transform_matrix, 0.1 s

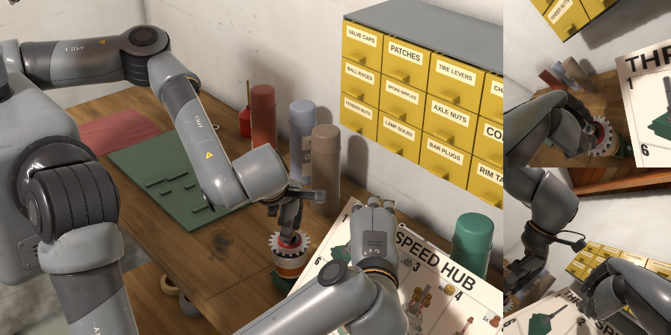R 472 -360 1131, 62 55 -56, 40 39 83, 12, tips 17 32 124, 25 61 124, 6 61 124, -14 61 121. L 447 -199 1042, 1 0 -100, -77 -64 -1, 21, tips 16 -28 123, 25 -65 125, 6 -65 124, -13 -40 67. Base. Camera -139 -918 1780, 48 69 -54, 80 -60 -5
right matrix: -0.677 0.400 0.618 0.472 0.736 0.389 0.554 -0.360 -0.019 0.830 -0.558 1.131; gripper: 0.012; thumb: 0.017 0.032 0.124; index: 0.025 0.061 0.124; middle: 0.006 0.061 0.124; ring: -0.014 0.061 0.121
left matrix: 0.637 -0.771 0.013 0.447 -0.771 -0.637 -0.004 -0.199 0.011 -0.008 -1.000 1.042; gripper: 0.021; thumb: 0.016 -0.028 0.123; index: 0.025 -0.065 0.125; middle: 0.006 -0.065 0.124; ring: -0.013 -0.040 0.067
base: 0.000 0.000 0.000

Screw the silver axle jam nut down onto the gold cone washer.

right matrix: -0.677 0.401 0.617 0.472 0.736 0.390 0.554 -0.359 -0.019 0.829 -0.559 1.131; thumb: 0.017 0.032 0.123; index: 0.025 0.061 0.125; middle: 0.006 0.061 0.125
left matrix: 0.635 -0.772 0.011 0.447 -0.772 -0.635 -0.002 -0.197 0.008 -0.007 -1.000 1.042; gripper: 0.016; thumb: 0.017 -0.031 0.123; index: 0.025 -0.061 0.125; middle: 0.006 -0.062 0.124; ring: -0.013 -0.040 0.066
